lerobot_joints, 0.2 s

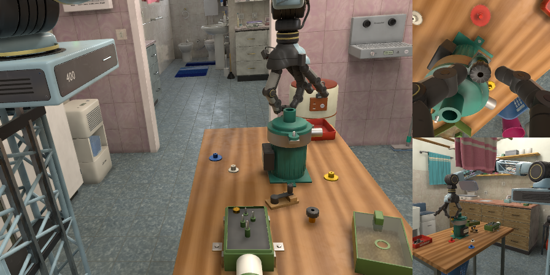R joints 24 78 74 107 -83 71 48, 644 261 190, 0 0 -100, 85 53 0, 36, tips 0 -31 176, 30 125 156, 0 29 178, -30 125 156. Torso joints 676. Base. Camera 486 -658 488, -8 92 -39, 100 6 -7
{"j1.pos": 24.2, "j2.pos": 77.8, "j3.pos": 73.9, "j4.pos": 107.1, "j5.pos": -82.7, "j6.pos": 71.2, "j7.pos": 47.7, "grip.pos": 24, "thumb_x.pos": 0.0, "thumb_y.pos": -30.8, "thumb_z.pos": 175.6, "index_x.pos": 30.3, "index_y.pos": 125.3, "index_z.pos": 156.4, "middle_x.pos": 0.0, "middle_y.pos": 28.7, "middle_z.pos": 178.0, "ring_x.pos": -30.3, "ring_y.pos": 125.1, "ring_z.pos": 156.4, "t1.pos": 676.4, "forward.pos": 0.0, "left.pos": 0.0, "turn_left.pos": 0.0}

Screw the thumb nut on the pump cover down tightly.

{"j1.pos": 24.5, "j2.pos": 78.8, "j3.pos": 74.7, "j4.pos": 107.0, "j5.pos": -83.5, "j6.pos": 72.2, "j7.pos": 28.1, "grip.pos": 24, "thumb_x.pos": 0.0, "thumb_y.pos": -30.4, "thumb_z.pos": 175.5, "index_x.pos": 30.3, "index_y.pos": 125.2, "index_z.pos": 156.5, "middle_x.pos": 0.0, "middle_y.pos": 28.7, "middle_z.pos": 178.1, "ring_x.pos": -30.3, "ring_y.pos": 125.5, "ring_z.pos": 156.1, "t1.pos": 676.9, "forward.pos": 0.0, "left.pos": 0.0, "turn_left.pos": 0.0}
